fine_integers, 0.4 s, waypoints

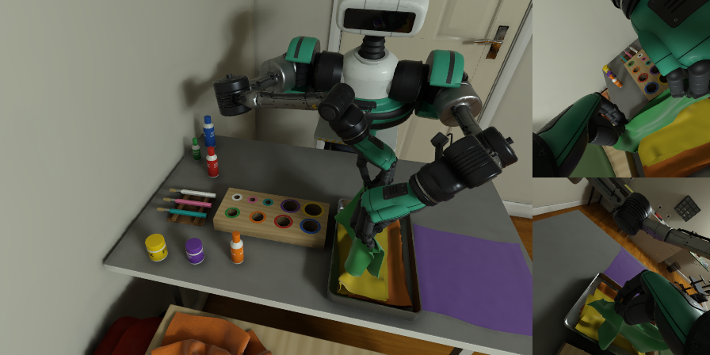R 469 59 152, 0 0 -100, -9 100 0, 0, tips 16 43 122, 21 56 125, 4 52 124, -12 50 122, -28 52 109. L 627 72 154, 0 0 -100, -9 100 0, 0, tips 12 -48 121, 20 -55 126, 4 -57 126, -13 -49 121, -28 -51 110. Base. Camera 1112 10 630, -75 -24 -61, -31 95 1
46853,5861,15195,1460,-31378,66,0,1556,4305,12248,2077,5588,12503,425,5207,12395,-1205,5004,12196,-2774,5196,10939,62743,7240,15374,1405,-31343,14,0,1209,-4843,12080,2041,-5526,12553,408,-5696,12595,-1256,-4933,12136,-2768,-5142,10963,0,0,0

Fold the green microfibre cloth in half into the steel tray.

47305,1712,17833,1455,-31352,82,0,1684,5683,11660,2007,4573,12096,454,4857,12220,-1206,4996,12196,-2759,5265,10939,63091,3060,17935,1415,-31352,19,0,1959,-7566,10456,1957,-3408,11569,500,-4436,11982,-1256,-4970,12135,-2762,-5138,10963,17,1,0
